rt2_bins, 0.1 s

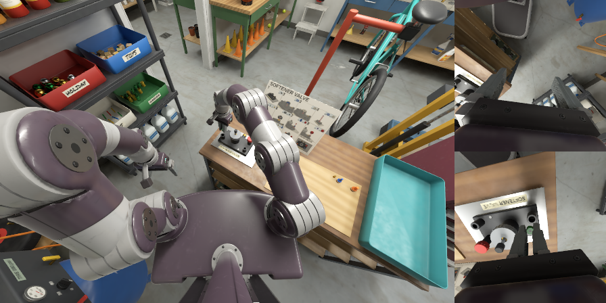R 550 7 140, -1 0 -100, 57 82 0, 15. L 235 248 280, 0 0 -100, 0 100 0, 94. Base. Camera 7 -1 855, 48 -2 -88, -3 -100 0

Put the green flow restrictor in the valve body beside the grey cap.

0 128 129 121 128 128 128 225 128 128 128 128 128 128 0 128 128 128
